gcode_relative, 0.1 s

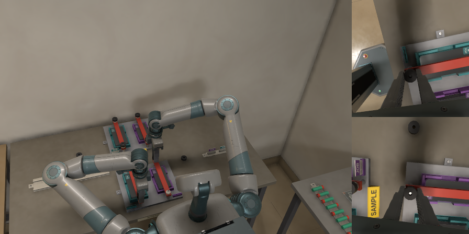R 567 -37 72, 0 0 -100, -99 14 0, 29. L 363 117 73, 0 0 -100, 99 -14 0, 29. Base. Camera -544 415 1379, 68 -34 -65, -41 -91 5

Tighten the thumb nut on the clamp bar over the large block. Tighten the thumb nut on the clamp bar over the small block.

T1 G91 G1 X0.0 Y0.0 Z0.0 A0.0 B0.0 C0.0 S0.0
T2 G91 G1 X0.0 Y0.0 Z0.0 A0.0 B0.0 C0.0 S0.0
